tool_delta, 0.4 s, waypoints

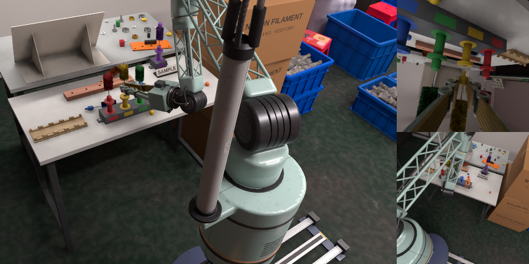R -205 948 1307, -84 25 49, -50 0 -86, 18. Base. Camera 1858, 8 67 74, 99 -11 0

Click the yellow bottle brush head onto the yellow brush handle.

R517500505500500500482 B500500500
